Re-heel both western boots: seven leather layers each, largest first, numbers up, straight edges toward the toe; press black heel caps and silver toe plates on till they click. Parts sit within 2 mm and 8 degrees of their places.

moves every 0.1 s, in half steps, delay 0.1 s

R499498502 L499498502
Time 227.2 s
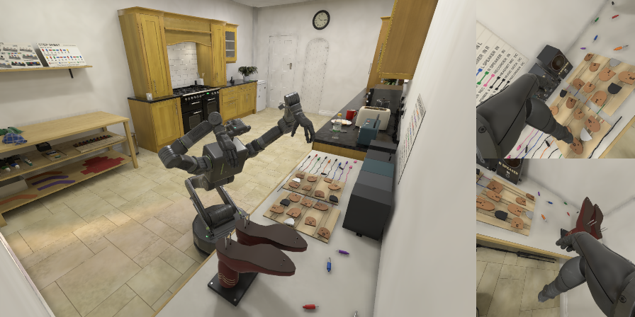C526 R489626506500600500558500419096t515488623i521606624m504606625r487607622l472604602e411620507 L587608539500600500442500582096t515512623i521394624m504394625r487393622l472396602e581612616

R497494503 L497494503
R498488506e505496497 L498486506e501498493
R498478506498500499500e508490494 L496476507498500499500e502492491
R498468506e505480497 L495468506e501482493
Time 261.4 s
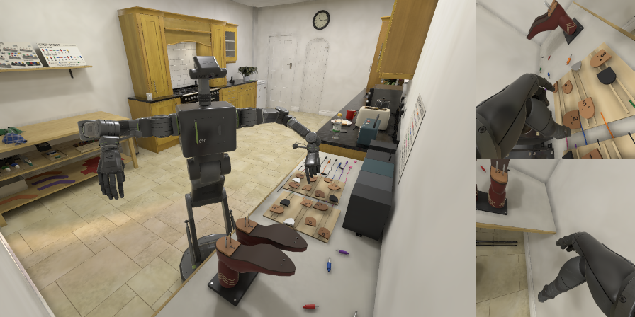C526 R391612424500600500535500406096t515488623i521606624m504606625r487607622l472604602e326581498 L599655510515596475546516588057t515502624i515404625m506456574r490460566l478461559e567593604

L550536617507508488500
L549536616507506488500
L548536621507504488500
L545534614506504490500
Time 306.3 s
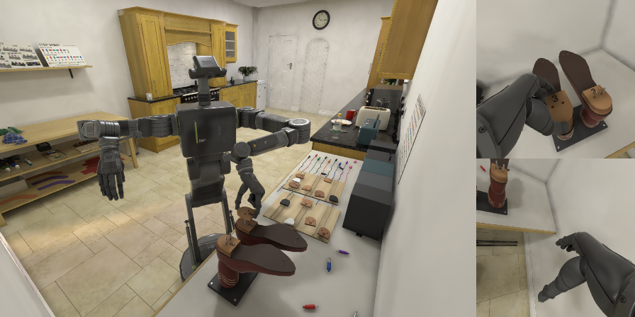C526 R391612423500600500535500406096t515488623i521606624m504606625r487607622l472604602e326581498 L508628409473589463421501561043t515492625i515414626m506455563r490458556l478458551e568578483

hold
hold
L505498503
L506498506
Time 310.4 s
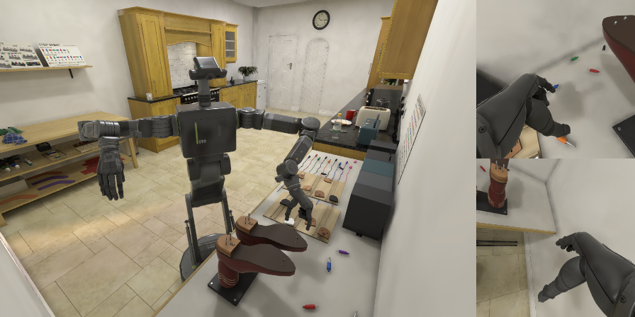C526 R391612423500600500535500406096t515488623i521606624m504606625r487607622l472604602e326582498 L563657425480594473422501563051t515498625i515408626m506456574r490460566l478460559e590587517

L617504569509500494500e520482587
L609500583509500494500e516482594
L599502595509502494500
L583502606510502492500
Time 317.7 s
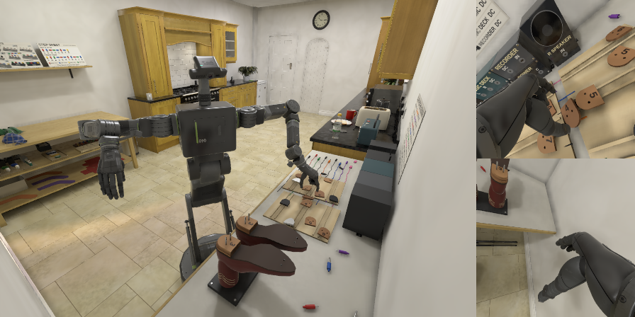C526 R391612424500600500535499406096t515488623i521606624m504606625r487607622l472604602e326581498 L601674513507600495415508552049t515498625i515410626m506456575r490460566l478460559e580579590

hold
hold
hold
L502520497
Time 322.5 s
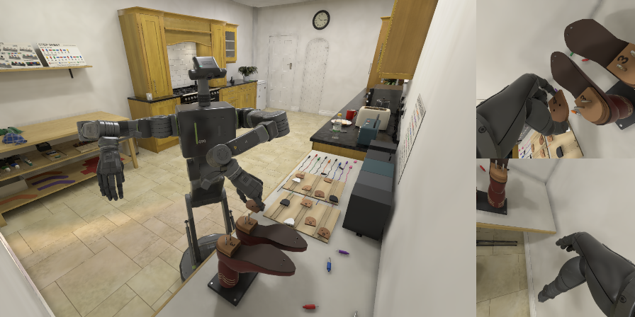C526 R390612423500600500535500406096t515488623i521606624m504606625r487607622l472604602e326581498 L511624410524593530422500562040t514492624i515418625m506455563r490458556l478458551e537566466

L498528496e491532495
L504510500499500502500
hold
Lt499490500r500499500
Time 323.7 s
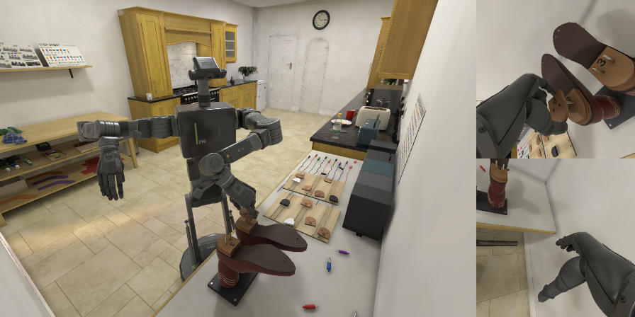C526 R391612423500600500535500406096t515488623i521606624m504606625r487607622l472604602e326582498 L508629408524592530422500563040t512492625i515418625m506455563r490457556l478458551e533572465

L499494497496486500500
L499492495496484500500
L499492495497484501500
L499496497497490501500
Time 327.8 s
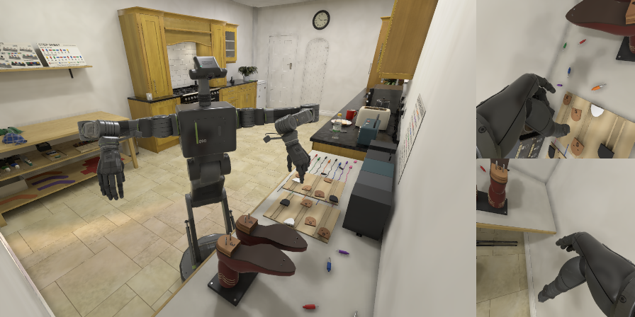C526 R391612423500600500535500406096t515488623i521606624m504606625r487607622l472604602e326582498 L565619460512598516465489593049t515497624i515409625m506456574r490460566l478461559e594573541

L596494603497534510500
L596494603497534510500
L594496604497534510500e447542615
L595496605496534507500e448544593
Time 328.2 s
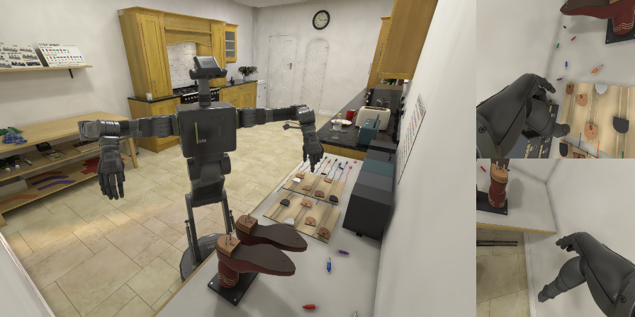C526 R391612424500600500535500406096t515488623i521606624m504606625r487607622l472604602e326582498 L585618482508599511490490599049t515497624i515409625m506456574r490460566l478461559e588581577

L593496605496534507500e456538565
L593496605496534507500
L592494607496536507500
L588496605495534504500
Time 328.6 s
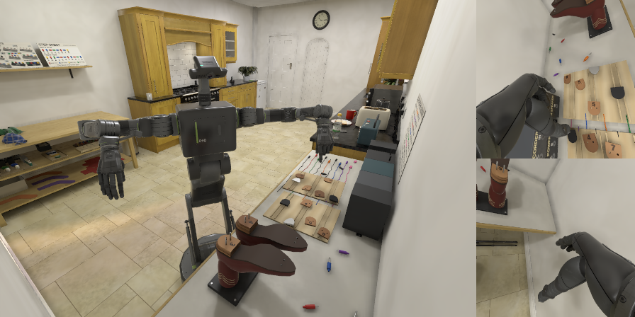C526 R391612424500600500535500406096t515488623i521606624m504606625r487607622l472604602e326581498 L604617505504600505514494599049t515497624i515409625m506456574r490460566l478461559e578589592

L582496599495532504500
L571498588498530503500e510502487
L553510563499522502500
L533522539500514500500
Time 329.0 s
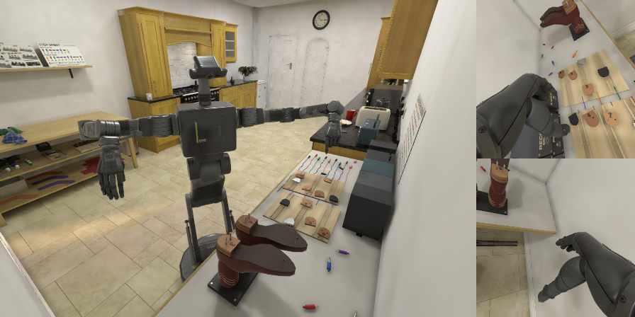C526 R391612424500600500535500406096t515488623i521606624m504606625r487607622l472604602e326581498 L621617526500600500537500593049t515497624i515409625m506456574r490460566l478461559e577590593

L514516516
L503506502
hold
hold
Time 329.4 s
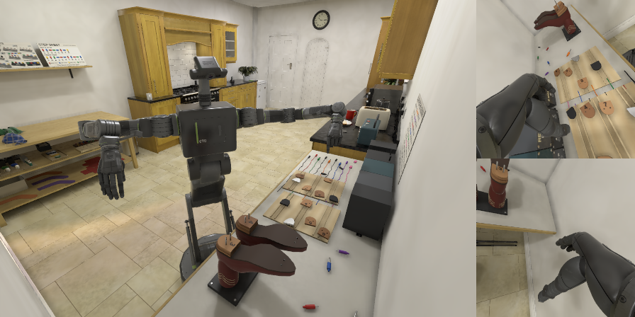C526 R391612424500600500535500406096t515488623i521606624m504606625r487607622l472604602e326582498 L626620532500600499542501591049t515497624i515409625m506456574r490460566l478461559e578590592

hold
hold
hold
L497496493
L498496492
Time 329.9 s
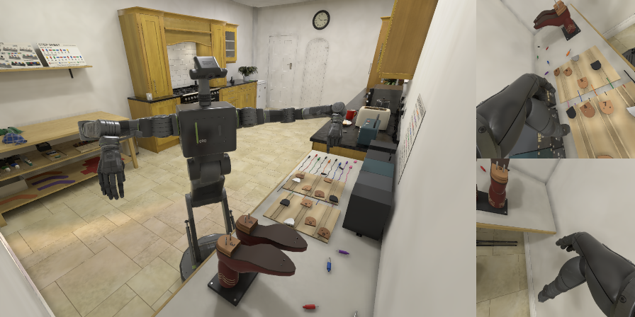C526 R391612424500600500535500406096t515488623i521606624m504606625r487607622l472604602e326582498 L626620531500600500542500591049t515497624i515409625m506456574r490460566l478461559e578590592

hold
hold
hold
B504495501
B512486504
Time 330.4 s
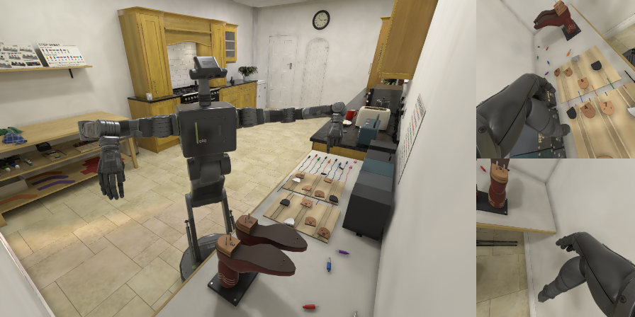C526 R391612424500600500535500406096t515488623i521606624m504606625r487607622l472604602e326582498 L626620531500600500542500591049t515497624i515409625m506456574r490460566l478461559e578589592

B519479507
B519479507
B512487504
hold
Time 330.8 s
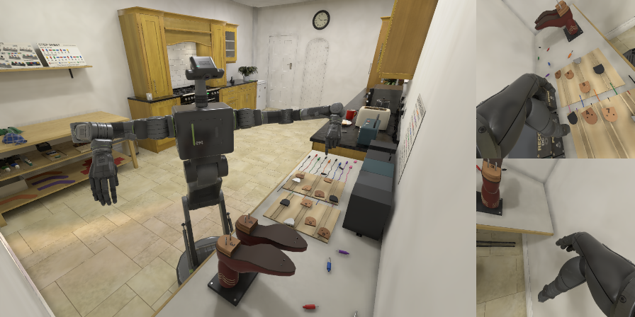C526 R388612413500600500536500407096t515488623i521606624m504606625r487607622l472604602e322582487 L621620524500600500541500591049t515497624i515409625m506456574r490460566l478461559e572589585

hold
hold
L504500505499500502500
L495496490
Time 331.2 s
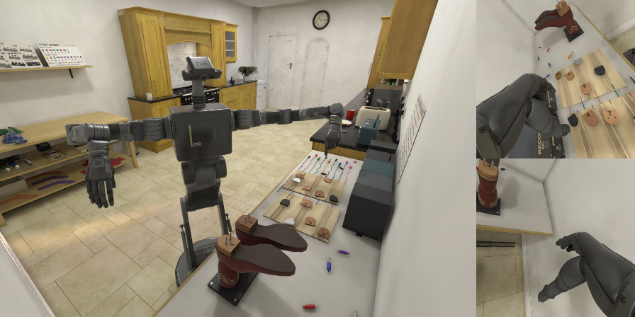C526 R388611413500600499536499407096t515488623i521606624m504606625r487607622l472604602e321582486 L621620525500600499541500591049t515497624i515409625m506456574r490460566l478461559e571590584

hold
hold
L500498500
hold
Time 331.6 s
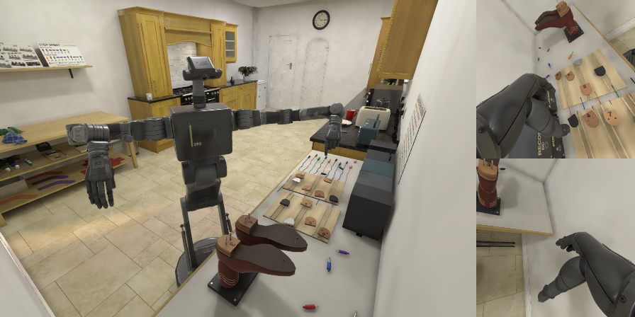C526 R387612412500600500536500407096t515488623i521606624m504606625r487607622l472604602e321582485 L620620523500600500541500591049t515497624i515409625m506456574r490460566l478461559e572589584

hold
L502478489500502500500
L504460472500506500500
L510470435500512500500
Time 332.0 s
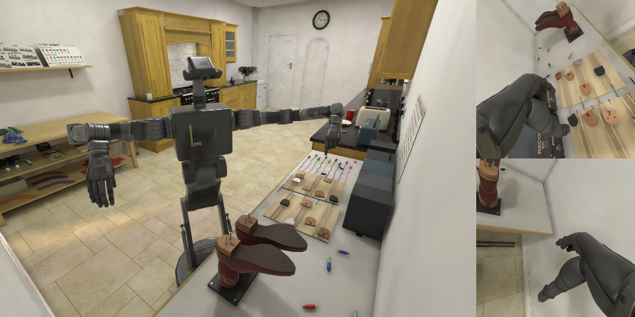C526 R388612413500600499536499407096t515488623i521606624m504606625r487607622l472604602e321582486 L620618524500600499541501591049t515497624i515409625m506456574r490460566l478461559e572589584

L515492405503520499500
L517506395503522499500
L517514402500520500500
L513522430498514499500
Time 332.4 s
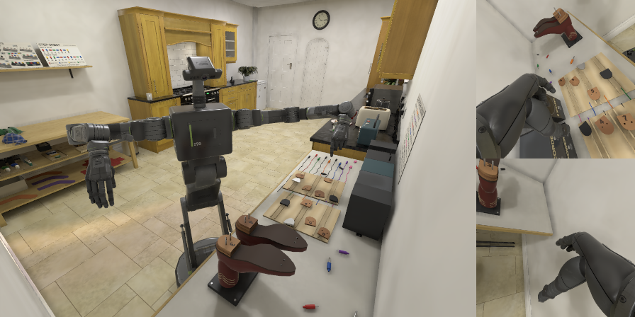C526 R388612412500600500536500407096t515488623i521606624m504606625r487607622l472604602e321582485 L623615507500600500552500585049t515497624i515409625m506456574r490460566l478461559e580583571

L507526462500510500500
L502518485
hold
hold
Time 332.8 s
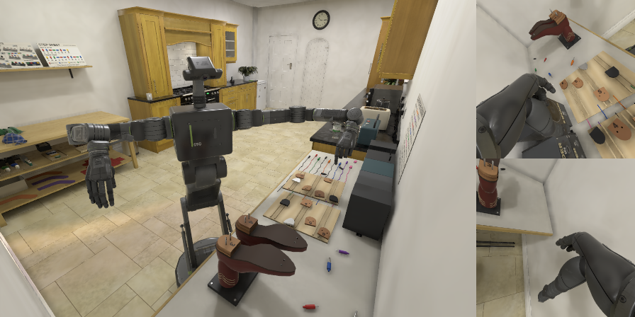C526 R388612412500600500536500407096t515488623i521606624m504606625r487607622l472604602e321582486 L625620497499600500559500581049t515497624i515409625m506456574r490460566l478461559e584580562

L499498497
hold
hold
B500499501
B502497511
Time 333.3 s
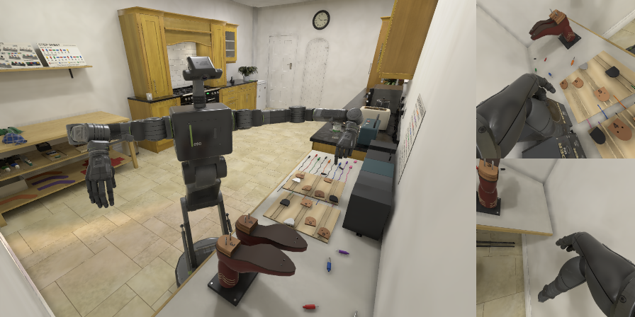C526 R388612412500600500536500407096t515488623i521606624m504606625r487607622l472604602e321582486 L625620497499600500558500581049t515497624i515409625m506456574r490460566l478461559e584580562

B505492528
B508488545
B509485553
B509485551
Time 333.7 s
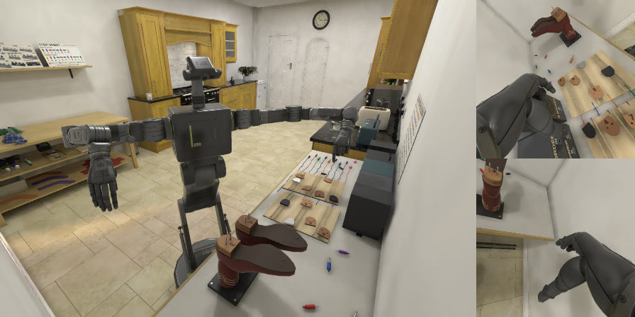C526 R394612405500600499543499410096t515488623i521606624m504606625r487607622l472604602e322582473 L625621508499600500552500585049t515497624i515409625m506456574r490460566l478461559e578580569

B507488540
B503494522
L504502504500500500500
L506502506
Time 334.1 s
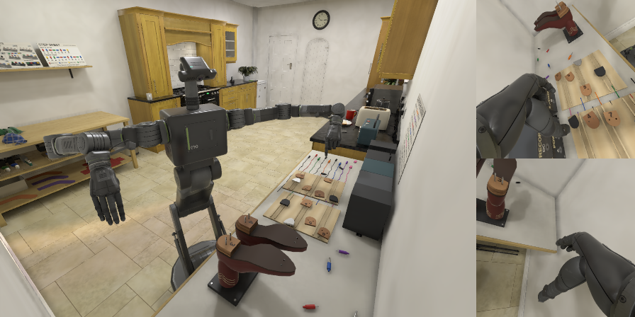C526 R403613393500600500554500416096t515488623i521606624m504606625r487607622l472604602e324582453 L620620522500600500542500591049t515497624i515409625m506456574r490460566l478461559e568580579

hold
hold
hold
hold
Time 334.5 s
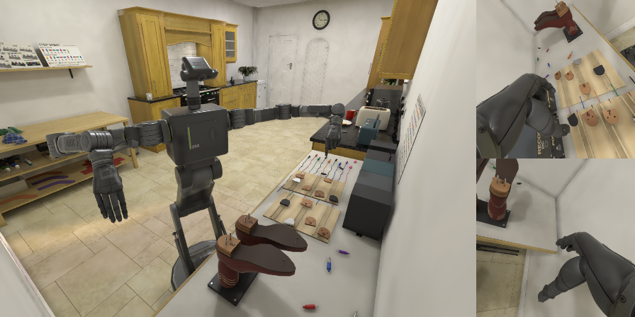C526 R404612395500600499554500416096t515488623i521606624m504606625r487607622l472604602e324582453 L621620524500600500542500591049t515497624i515409625m506456574r490460566l478461559e568580579

L498494496
L500502500
L501544499
L500590497
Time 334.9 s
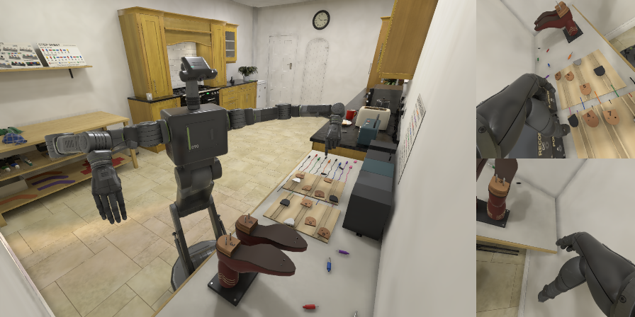C526 R404612394500600500554500416096t515488623i521606624m504606625r487607622l472604602e324582453 L620620523500600500542500591049t515497624i515409625m506456574r490460566l478461559e568580579

L498618496
L498628496
L498628496
L497626497
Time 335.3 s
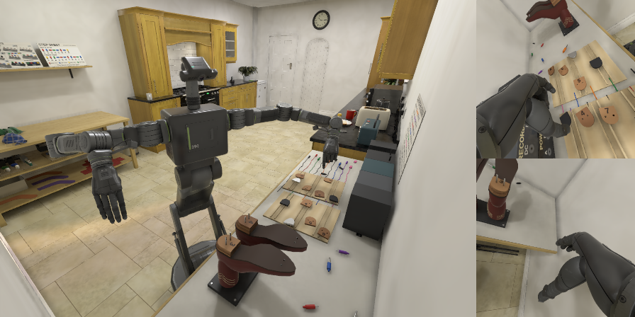C526 R404612394500600500554500416096t515488623i521606624m504606625r487607622l472604602e324582453 L620642523499600500542500591049t515497624i515409625m506456574r490460566l478461559e568581578

L497614497
L500600497500498497500
L500578497
L499556499
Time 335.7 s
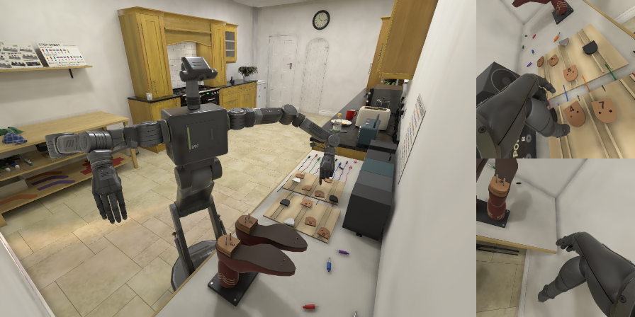C526 R404612394500600500554500416096t515488623i521606624m504606625r487607622l472604602e324582453 L620667523500600500541500591049t515497624i515409625m506456574r490460566l478461559e572583570

L499528499
hold
hold
hold
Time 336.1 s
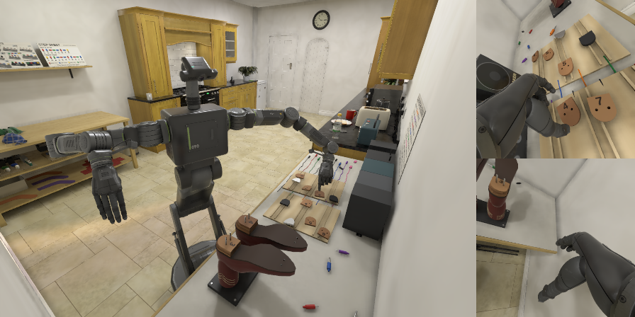C526 R404612394500600500554500416096t515488623i521606624m504606625r487607622l472604602e324582453 L620675523500600500541500591049t515497624i515409625m506456574r490460566l478461559e574586566

hold
L503520500
L506542500e508534474
L506552500501500501500
